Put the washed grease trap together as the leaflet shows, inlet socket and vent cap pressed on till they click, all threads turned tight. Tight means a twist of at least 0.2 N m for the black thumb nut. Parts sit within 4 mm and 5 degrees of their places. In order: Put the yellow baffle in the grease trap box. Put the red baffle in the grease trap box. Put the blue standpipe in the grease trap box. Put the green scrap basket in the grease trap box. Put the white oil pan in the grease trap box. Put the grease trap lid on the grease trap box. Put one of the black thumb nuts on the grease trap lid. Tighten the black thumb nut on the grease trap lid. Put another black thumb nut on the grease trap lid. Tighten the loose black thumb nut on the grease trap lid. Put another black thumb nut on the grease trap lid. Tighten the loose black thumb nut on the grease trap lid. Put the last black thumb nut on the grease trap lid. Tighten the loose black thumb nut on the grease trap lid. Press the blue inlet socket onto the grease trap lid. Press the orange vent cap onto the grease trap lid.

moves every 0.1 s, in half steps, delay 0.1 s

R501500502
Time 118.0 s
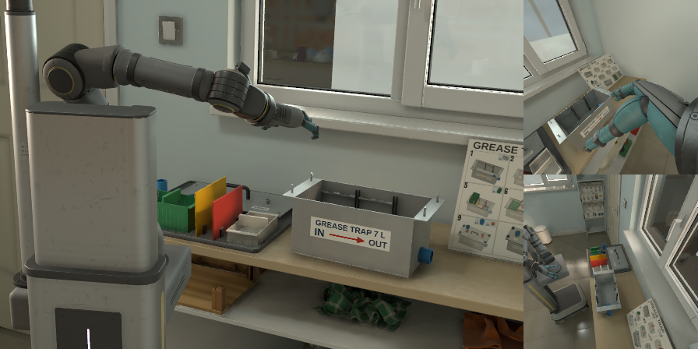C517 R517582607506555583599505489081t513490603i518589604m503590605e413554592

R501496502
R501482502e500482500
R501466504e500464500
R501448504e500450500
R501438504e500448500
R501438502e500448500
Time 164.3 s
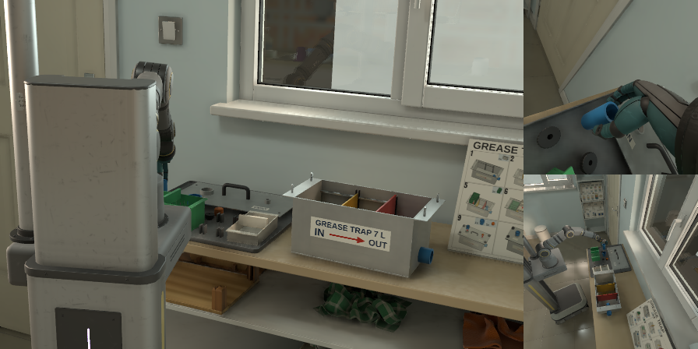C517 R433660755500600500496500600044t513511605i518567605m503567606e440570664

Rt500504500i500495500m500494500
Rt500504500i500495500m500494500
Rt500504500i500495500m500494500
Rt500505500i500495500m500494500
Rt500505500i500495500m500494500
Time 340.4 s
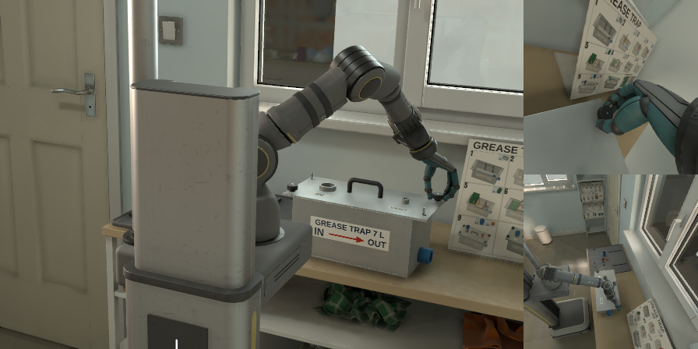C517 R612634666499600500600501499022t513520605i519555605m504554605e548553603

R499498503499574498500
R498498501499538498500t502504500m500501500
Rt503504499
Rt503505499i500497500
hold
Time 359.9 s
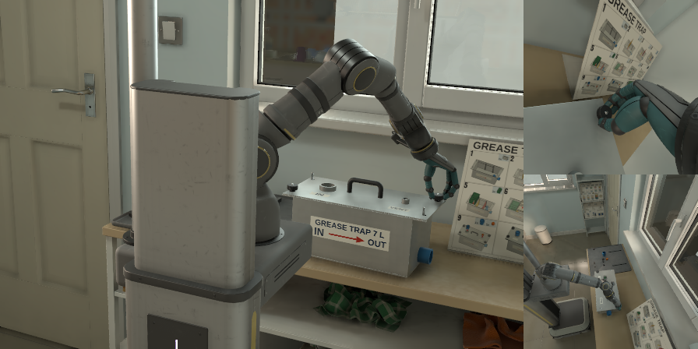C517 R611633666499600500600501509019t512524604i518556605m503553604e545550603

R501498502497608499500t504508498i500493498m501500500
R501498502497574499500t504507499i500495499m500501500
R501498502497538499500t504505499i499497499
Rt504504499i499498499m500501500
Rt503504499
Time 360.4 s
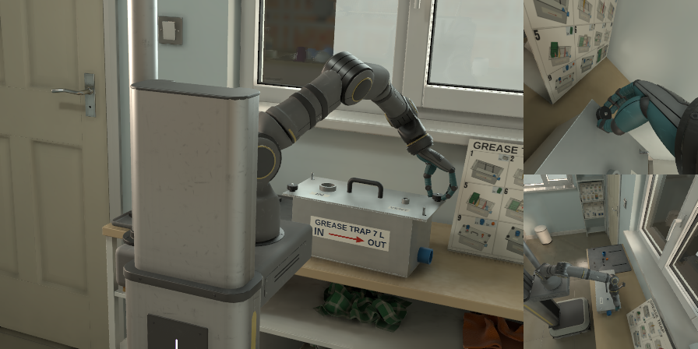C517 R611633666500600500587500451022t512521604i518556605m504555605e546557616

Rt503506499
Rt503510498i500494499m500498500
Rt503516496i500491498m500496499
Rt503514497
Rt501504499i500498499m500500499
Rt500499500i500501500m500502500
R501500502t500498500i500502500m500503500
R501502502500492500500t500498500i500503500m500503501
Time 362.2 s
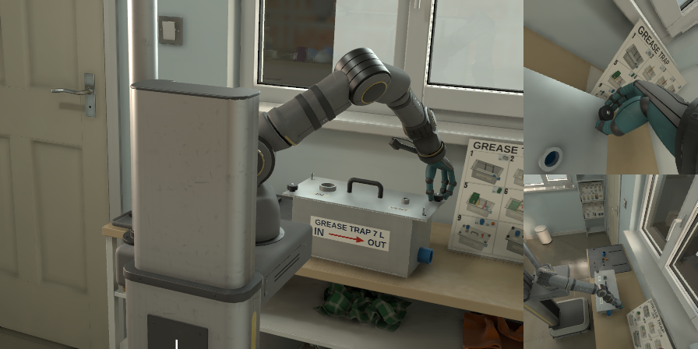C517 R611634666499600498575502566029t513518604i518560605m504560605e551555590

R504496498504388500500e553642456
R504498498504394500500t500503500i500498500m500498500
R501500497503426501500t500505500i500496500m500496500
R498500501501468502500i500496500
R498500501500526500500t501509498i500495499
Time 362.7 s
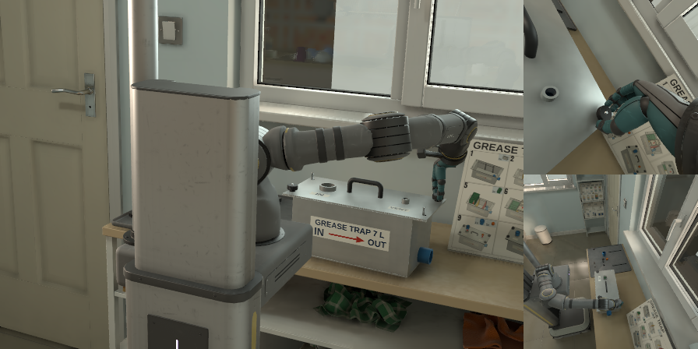C517 R612633666500600500506500600026t513520604i518558605m504558605e561580582

R498500501500572500500t502521493i499487496m500495498
R498500501500600500500t504532486i499480492m500491496
R496500502500610500500t504528488i499482493m500493497e451370534
R497500503500612500500t505526490i499482494
R498500501500612500500t505523492i499485495m500495499
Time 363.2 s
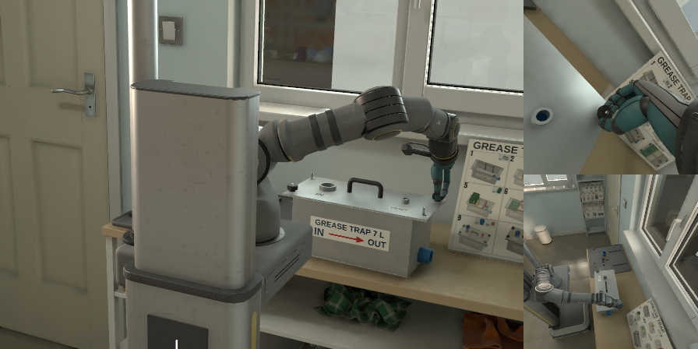C517 R611634666499600499551501586018t511524604i518556605m503554604e557565582

R501498502500612500500t506519493i499487496m500496499e439426606
R501498502499612498500t506515495i500489497m500497499
R503498501499614498500t505511497i500491498m501498500
R503498501498614496500t504509498i500493499m501499500e487518582
R503498503498614496500t503509498i499494499m501500500
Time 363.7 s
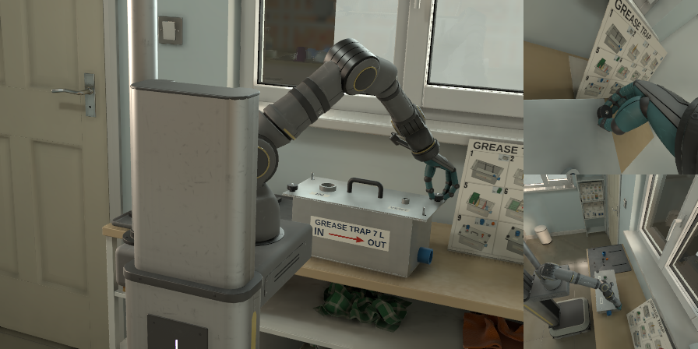C517 R611634666498600500598502517019t512524604i518556605m503554604e545550603

R501498502497606499500t502507499i499496499
R501500502497574499500t501503499i500499499
R501500502497530499500t500501500i501501500m499500500
R501500502497472499500t501500499i501502500m499501500
R500500500500428500500t501500500i500503500m500502500e498464449
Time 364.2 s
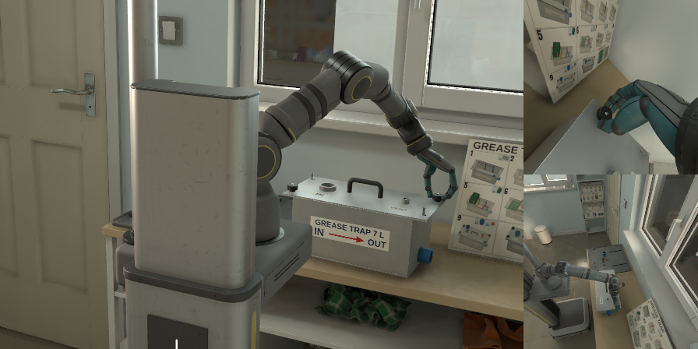C517 R611633666500600500588500453022t511521604i518556605m504555604e545557616

R500500500501400502500t502499500i500503500m500503500
R499500498501390502500t501499500
R497498499500388500500
R497500499500386500500m500501500e528502412
R498500501501386502500t500499500m500501500
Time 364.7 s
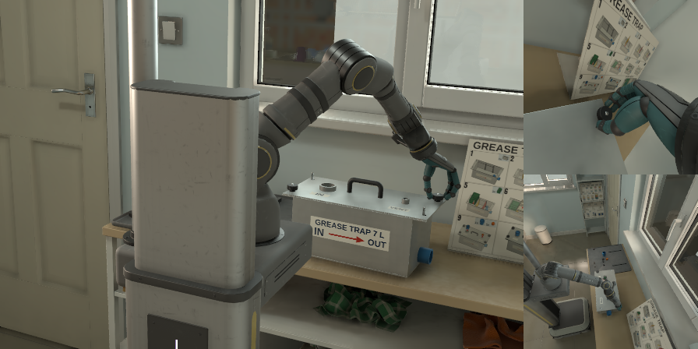C517 R611634666499600500598501520027t512519604i518560605m503558604e545550603

R503500501501388502500
R504498500503388501500m500501501
R504496500504388500500
R504494498504388500500
R502496499504394500500t501503500i499498500m500497500e539622501
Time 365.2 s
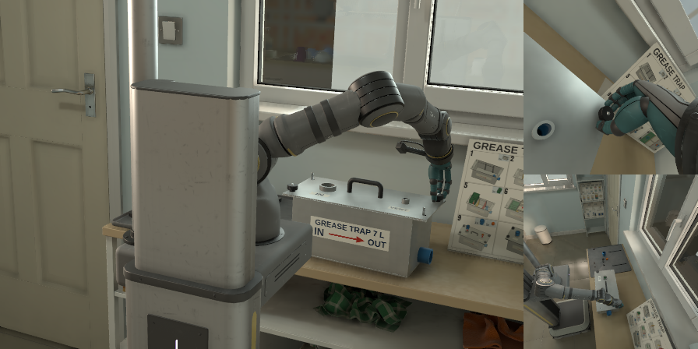C517 R611634667500600498549502587029t512518604i518560605m503560605e557565582

R502500499503424501500t501505500i499496500m500496500
R500502500501468502500t501504500i500499500m500499500
R500500500500526500500t501516496i500491498m500495498
R498500501500574500500t502528489i499483494m500491496
R498500501500602500500t503531486i499480492m501490496
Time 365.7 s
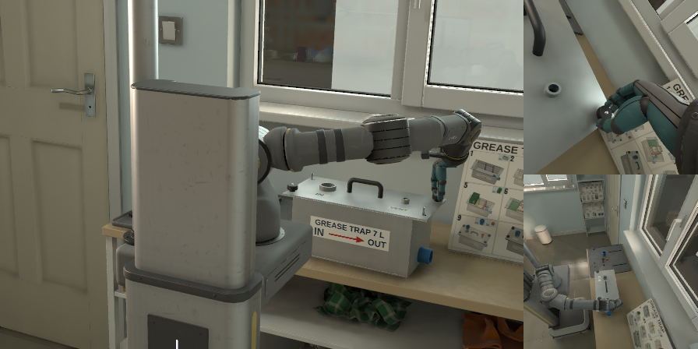C517 R612633666500600499507501600022t513522604i518557605m503556605e561580582

R499502503500610500500t503527489i499482494m501494498e451372534
R499502503500610500500t504525490m501493498
R498502501500612500500t504522492i499486496m500494498
R500500500500612500500t504517494i499489497m500495499e437426607
R503498501499614498500t504512497i499492498m500497499
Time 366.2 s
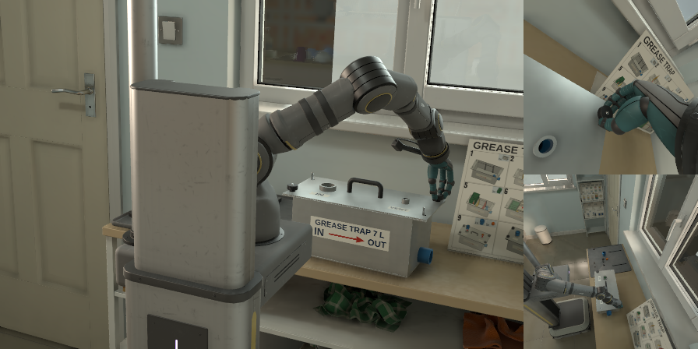C517 R611634666499600499577501564019t511524604i518556605m503555604e551554591

R503498501499614498500t503508498i499494499m500498500
R503498501499614498500t502506499i499496499m500499500
R503500501499614498500t502505499i499497499m500501500e500540576
R501500502497608499500t502505499
R500500500497576499500t502505499i500498500
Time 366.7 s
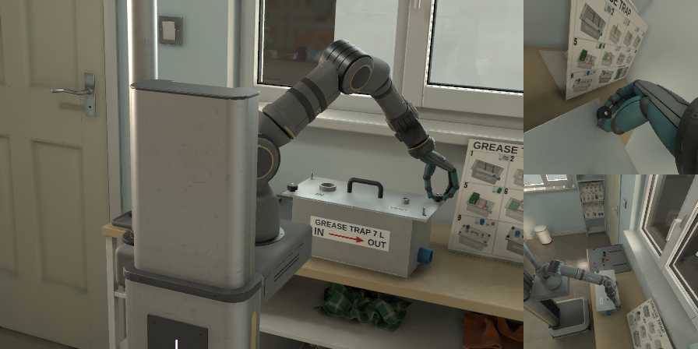C517 R611633666499600501598501483021t512521605i518556605m503554605e544552610

Rt502509498i500497500m500499500
Rt502513497i500495499m500497500
R500502500498502501500i500494498
hold
Rt503510498i500495499
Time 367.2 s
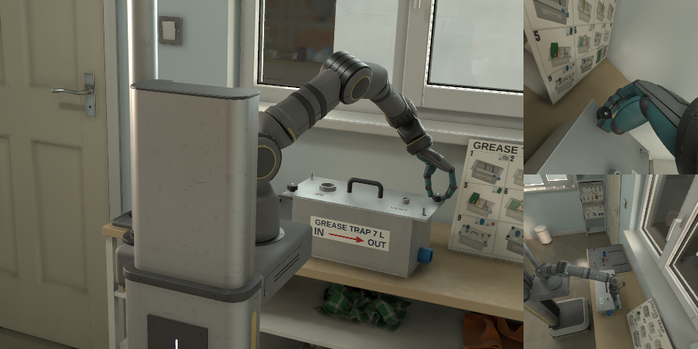C517 R611633666500600500587500452020t512522605i518556605m503554605e545557617

Rt503508498i499497499
Rt502506499i500498500m500499500
Rt500502500i500499500
R500500500498494501500t499500500i501500500m500501500
R500500500498462501500t500499500i500501500m500502500
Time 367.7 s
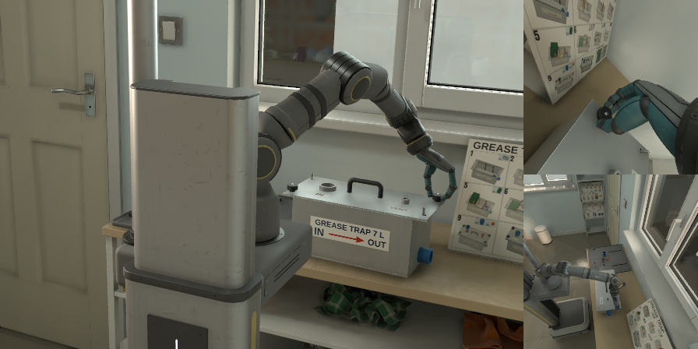C517 R611633666500600500587500451022t512521605i518556605m503554605e545557617

R500500500501424502500t500499500i500502500m500503500
R499500498501398502500t500498500i500503500m500503500e498452429
R499500498501390502500t500498500
R498500501500388500500i500501500
R498500501501386502500m500502500e528504412
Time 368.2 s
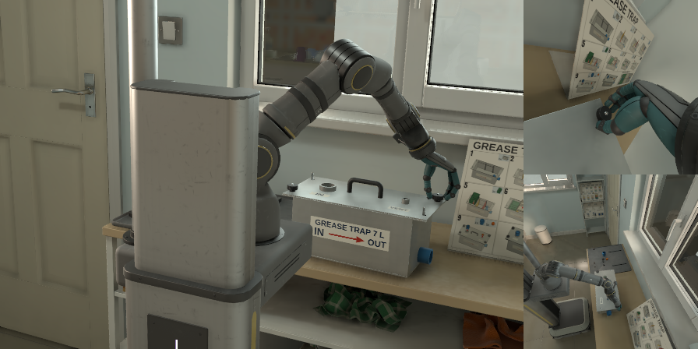C517 R611634666499600499599501511028t512518605i518559605m503558605e544550607

R498500501503386501500i500501500m500502500
R502500499503388501500
R503496501504388500500
R504494500504388500500t501500500
R504494500504386500500
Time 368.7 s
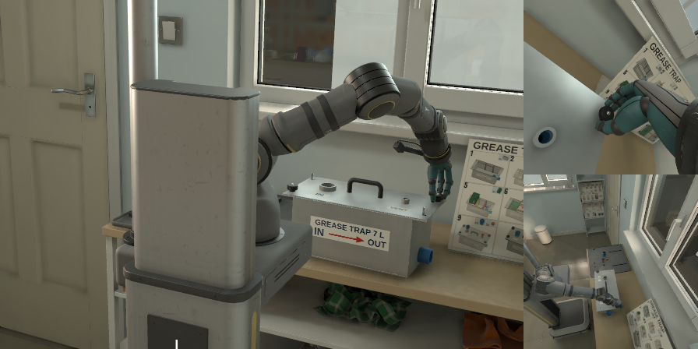C517 R611634667499600498556502583030t512518605i518560605m503560605e554559586

R504498498503394501500t500505500i499497500m501497500e539622499
R500500500503426501500t500506500i499495500m501495500
R500502500501468502500t500502499i499500500m501500500
R498500501500526500500t500506498i500497499m500499499
R500500500500572500500t501511497i500493498m500498499
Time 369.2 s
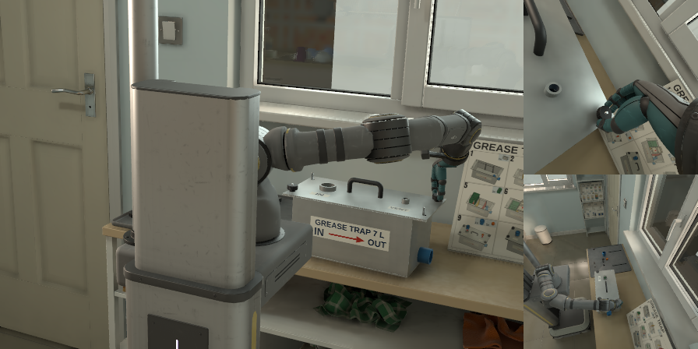C517 R611633666500600500503500600024t513521605i517558605m504557605e561580583

R498500501500602500500t501517495i500490497m500495498e466392493
R498500501500610500500t502516496m500496499
R496502502500612500500t503515496i500491498
R498500501500612500500e429390604
R500498500500612500500t505515496i499491498
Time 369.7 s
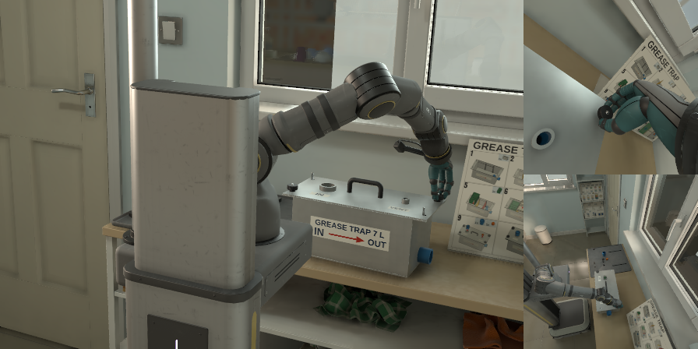C517 R611634666499600499571502570019t510524604i518557605m504556604e554559586

R501496502501612497500t505514496
R503496503498614496500e468494589
R503498503498614496500
R503498503497614499500
R501498502497606499500t503512497i500493498
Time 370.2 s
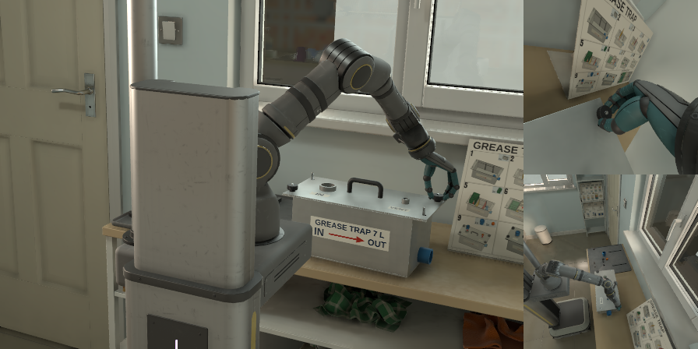C517 R611634666499600500600501491020t511523604i518556605m504555604e544550607

R501498502497574499500t501505499i500498500m500499500
R501498502497532499500t501500500i500501500m500501500
R503498501499474498500t501500500i500502500m500502500
R502500499500428500500t501499500i500503500m500503500e498464449
R500500500500398500500t501499500i500503500m500503500
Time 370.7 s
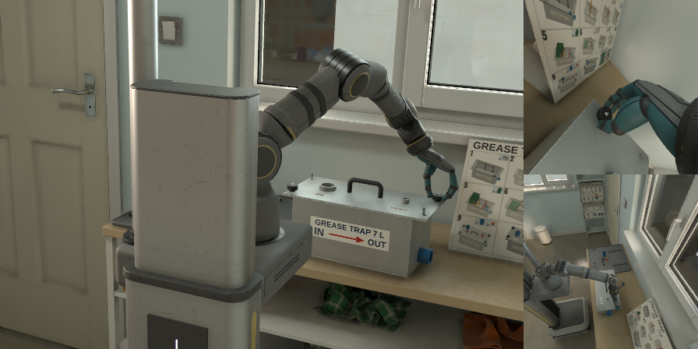C517 R612633667500600500593500463024t510520605i518557605m504556604e544556617

R499500498498388501500i500501500
R497500499501386502500t500500499
R497502499501388502500e532504411
R498502501501388502500t501499500
R501500502500388500500i500501500m500501500
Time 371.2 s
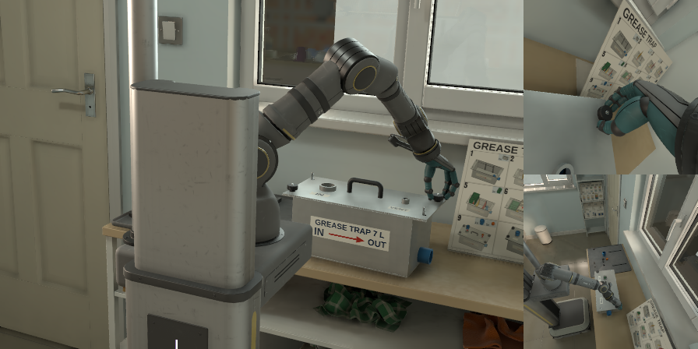C517 R611634666499600499590501544027t511520604i518559605m504559604e545549600

R503496501503386501500
R504494500504386500500
R504494498504386500500
R504498498504394500500t501503500i500498500m500499501
R500500500503426503500t501505500i500496500m500496501
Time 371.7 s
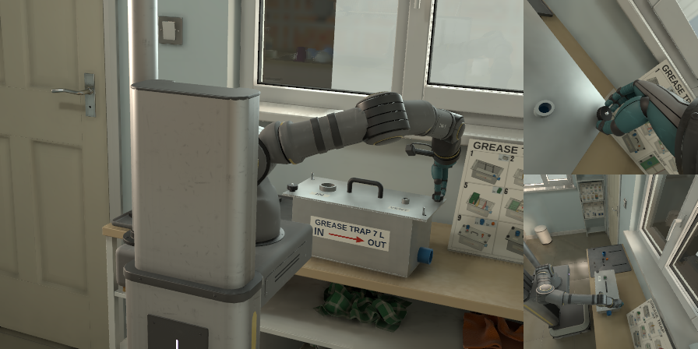C517 R611633666501600499524501597029t512519604i518560605m504560605e559570581

R500502500501468502500i500496500
R498500501500526500500t500501500i500499500m500500499e496484486
R500500500500572500500t501507498i500497499m500500499
R498500501500602500500t501513497i500493498m500498499
R498500501500610500500t502515496i499491498m500496499
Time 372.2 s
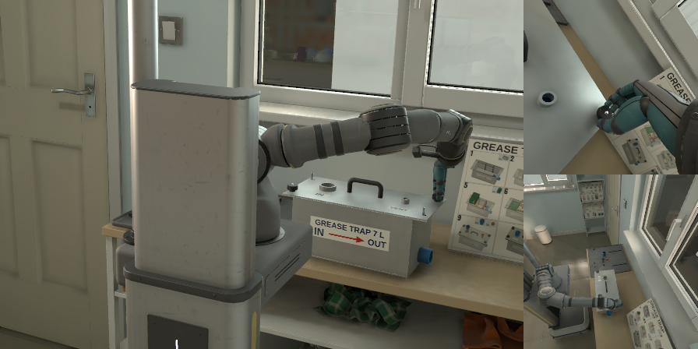C517 R612634666500600499528501596022t512522604i518558605m504557605e560576580

R496500502500612500500t502515496i499490497m500496499e436370579
R498500501500612500500t504515496i499489497m500496499
R501498502500612500500
R501496502499612498500e448462603
R503496501498614496500
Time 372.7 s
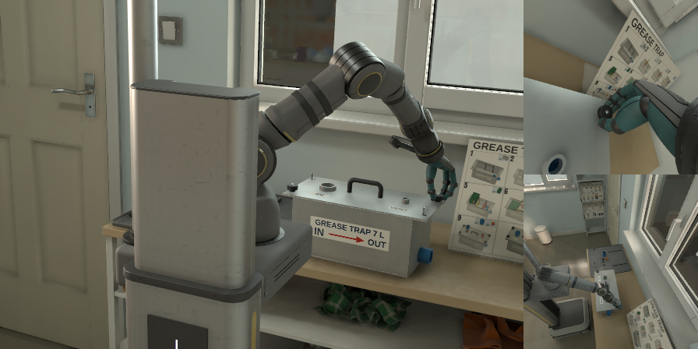C517 R611634666498600500591502542019t511524604i518557605m503555604e548551596

R503496501498614496500
R503498501498614496500
R501498502499608498500e506552571
R501498502497576499500t504515496i499492498m500498500
Rt505514496i499493498
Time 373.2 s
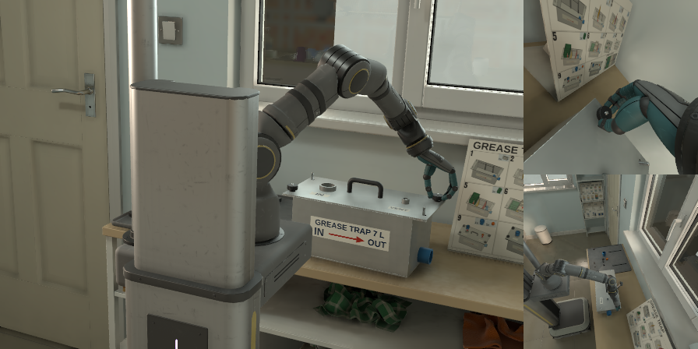C517 R611634666500600501592501460020t510523604i518556605m503554604e544554614

Rt506513496m500499499
Rt507511497i500494499
Ri500495499m500499499
Rt507513497i500494499
Ri499493498m500498500
Rt505510498i499495499
Rt502503500i500498500m500499500
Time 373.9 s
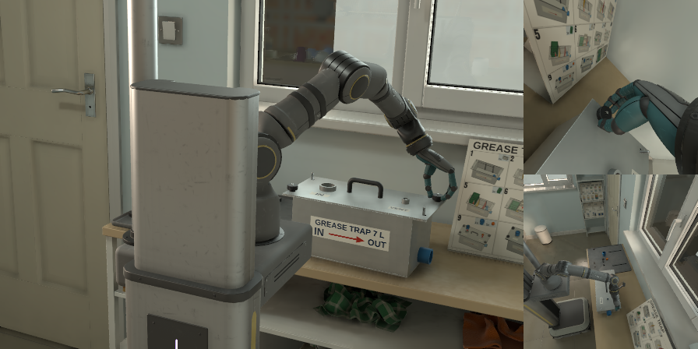C517 R611634666500600500588500452020t511523604i518556605m503555604e544557618

Rt500499500i500501500m500501500
Rt500499500i500502500m500502500
R500502500500494500500t501499500i500503500m500503500
R500502500500462500500t501499500i500503500m500503500
R500502500500426500500t501498500
R500500500501398502500
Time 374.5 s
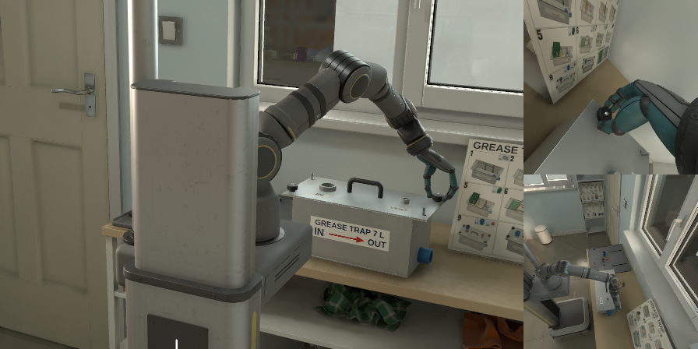C517 R611634666500600500590500457026t510520605i518559605m503557605e544556616

R499500498501390502500e503462425
R499500498501388502500
R497500499501388502500t501500500m500501500
R498500501501386502500m500502500e549534396
R501500502502386499500
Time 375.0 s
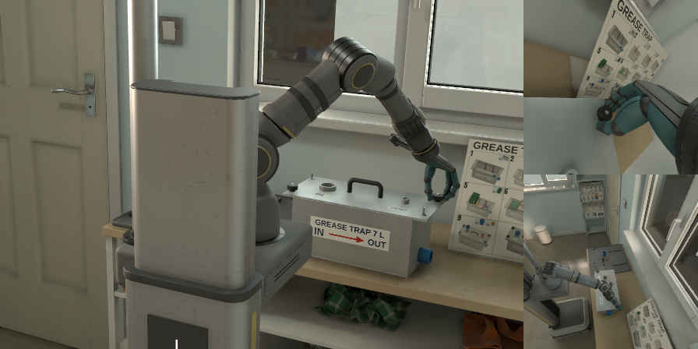C517 R611634666499600499593502536028t511518605i518560605m503559605e545549601

R503496501502388499500t501500500
R504494500504388500500
R504494498503388503500
R504496498505394502500t501504500i500497500m500498501e541628494
R502500499503424501500t500505500i500495500m500496501
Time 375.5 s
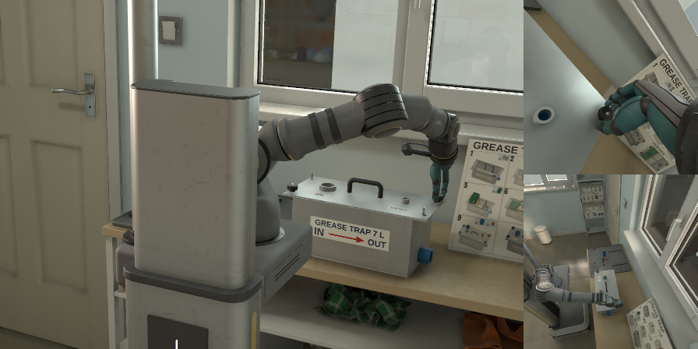C517 R611634666500600498533502594029t512518605i518560605m503560605e559570581

R500502500503468501500m500495500
R498500501500526500500t500504499m500499499
R500500500500574500500t501510497i500494498m500499498
R498500501500602500500t502516496i499491497m500498499
R498502501500610500500t503515495i499490497
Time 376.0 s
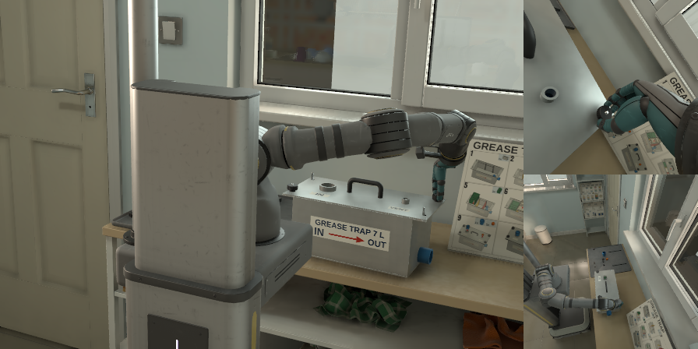C517 R611634666500600499520501598022t512522604i518557606m503557604e560575581

R498502501500610500500t504511497i499492498e436372579
R500500500500612500500t506510498
R500498500500614500500t507511498i499491498m500497499
R502496499499614498500t508513497i499490497e448462603
R503496501499614498500t509514496i498489497m500496499
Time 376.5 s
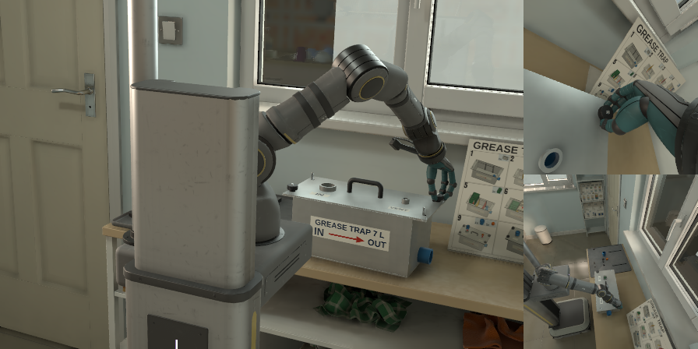C517 R611634666498600499586502550019t508524604i519557605m503556605e547550597

R503496501498614496500t510513497i498490497m500497499
R500498504499614498500t510512497m500499500
R499498507499608498500t511510497i499493498m500501500
R498498512499576498500t511508498i500497499m500502500e507548551
Rt510506499i500499500m500503501
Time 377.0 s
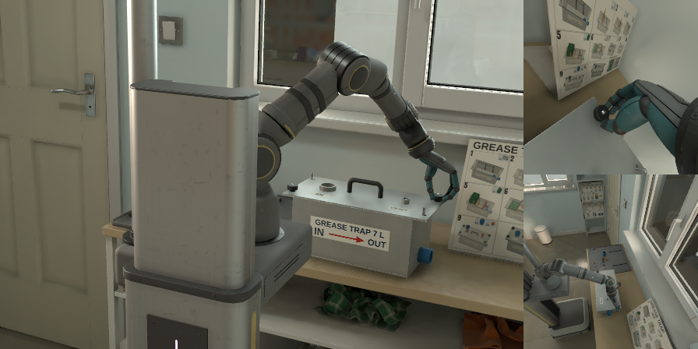C517 R612634665499600500594501467016t506524604i517553604m503553604e543553614

R501500506498512501500
Rt512510498i499496499m501500500
Ri499495499
Rm500499500
hold
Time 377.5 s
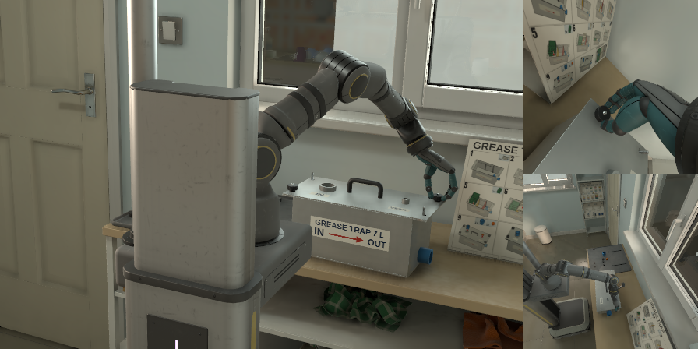C517 R611634665500600500588500452019t506524604i517555605m503555604e544557618

hold
Rt506505500i500497500
Rt500501500i500500499
Rt500499500i500501500m500501500
Rt502498500i500502500m501502500
R498504505t503498500i500503500m501503500
R498506505500496500500t503498500i500503500m500504500
R499504503500474500500t502497500i500504500
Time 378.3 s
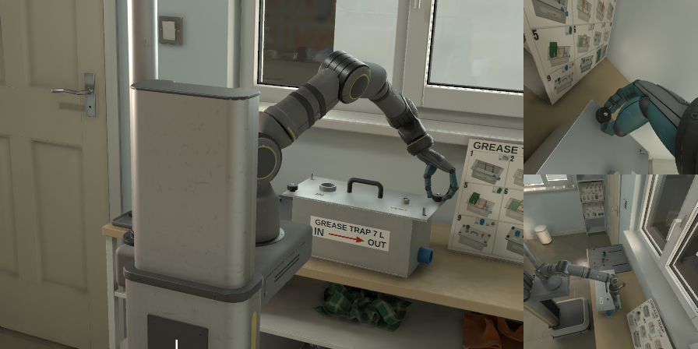C517 R612633666500600500587500452023t505520604i517557605m504556604e544557618

R500502500500448500500
R499500498501428502500t502498500m500502500
R499500498499422503500t504499500i500501500
R500498500500422500500t504499501m500502501
R498498501500428500500t504503501i501498500m500498501e506480447
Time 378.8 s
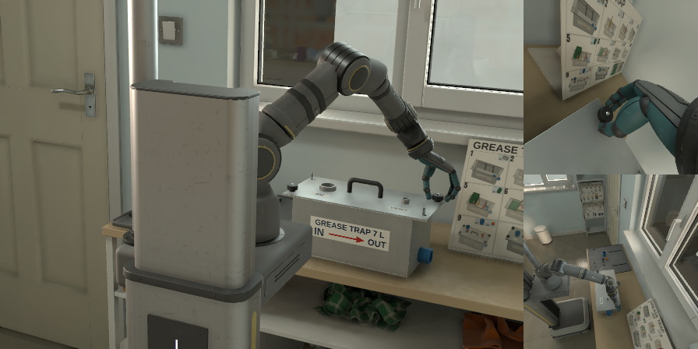C517 R612634666500600500599500487030t508518604i517561605m504560604e543551611

R500500500500450500500t503505500i501495500m500496500
Rt502505500m500495500
Rt501505500i500495500m500495500
Rt500499500i500495500m500495500
R500500500i499500500m500495500
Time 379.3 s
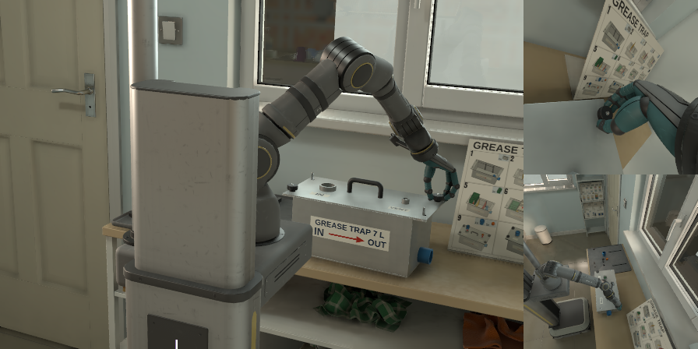C517 R611634666500600499598500521023t512521605i518557605m504556605e544549605

Rt500502500i500498500m500499500
Rt502517496i499490497m500497498
Rt503528491i499482494m500493497
Rt503528489i499481493m500491496
R500498500500504500500m500491496
R500498500500516500500
R501498502500532500500i499480493
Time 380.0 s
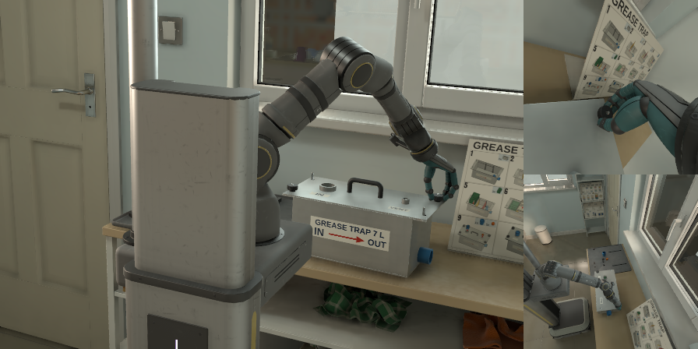C517 R611634666500600499598500520019t512523604i518555606m503553605e544549605

R501500502500542500500
R500500500500546500500
R500498500500546500500t507529488i499480492m501490496
R500498500500546500500t509532486i499479491m501489496
R500498500500546500500t511535484i498476489m501488495
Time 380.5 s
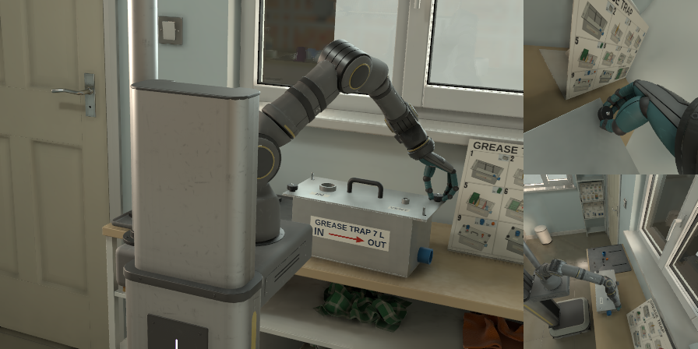C517 R611634667499600500599501488017t507524604i519554605m503553605e543551610

R500498500500546500500t512536482m501487494
R500498500500546500500i495477489
R500498500500544500500t515536482
R499498498498532501500
Rt518536482
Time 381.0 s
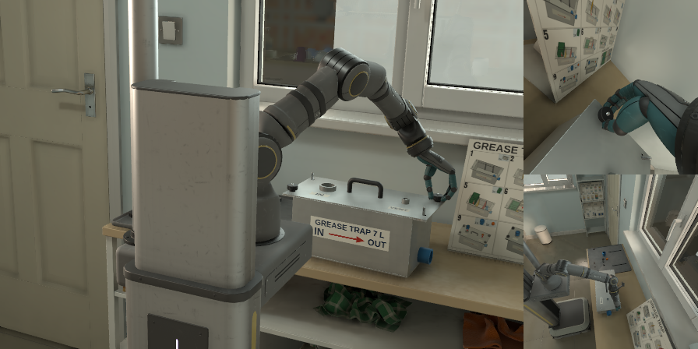C517 R612634667500600500590501455016t504524603i518553605m504553605e544556617

hold
R497498499500502500500t519536481
hold
hold
Rt515529489i499481492m500490496
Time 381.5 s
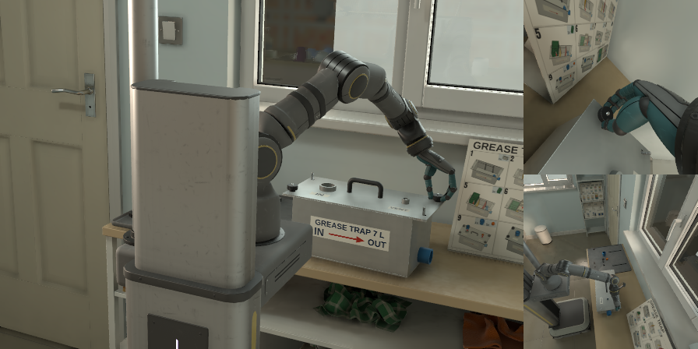C517 R612634667500600500588500452016t505524603i518553605m504553605e544557619

Rt506510498i500493498m500497499
Rt500499500i500501500m500501500
Rt500499500m500501500
Rt500498500i499502500m500501500
R499500498500496500500t501498500i499502500m500502500
R499500498500474500500t502494500i499505500m500505500e501484478
R500500500500448500500t505494500i499507499m500508499
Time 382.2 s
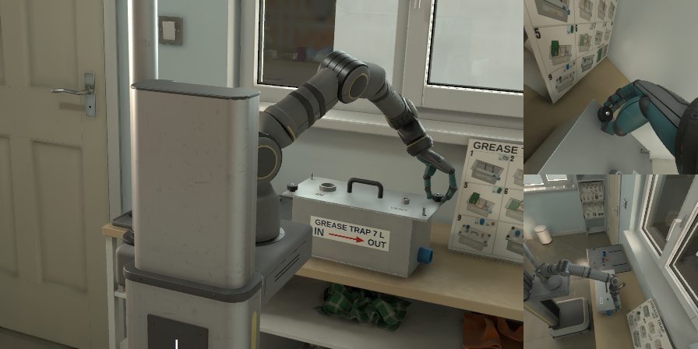C517 R611634666499600500588500452022t504521604i518557606m504556605e544557619

R500498500500430500500t506496501m500505500
R500498500500422500500t505499501i500501500
R500498500500422500500t504501500
R500500500502426499500t503504500m500497500
R500500500503450501500t502506500i500495500m500495500e509490459
